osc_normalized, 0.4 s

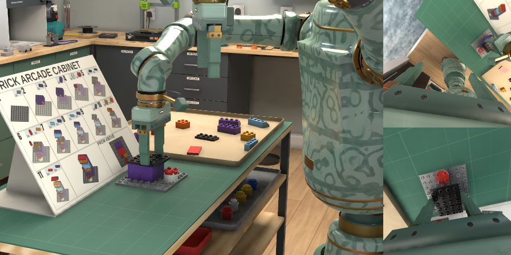R 533 -11 62, 0 1 -100, 52 85 1, 63. L 446 217 307, 0 0 -100, 0 -100 0, 110. Base. Camera 664 1408 499, -15 -96 -25, -99 15 1

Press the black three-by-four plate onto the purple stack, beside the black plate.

[-0.002, 0.000, -0.065, 0.000, 0.000, 0.000, 0.04, 0.000, 0.000, 0.000, 0.000, 0.000, 0.000, -1.00, 0.000, 0.000, 0.000]
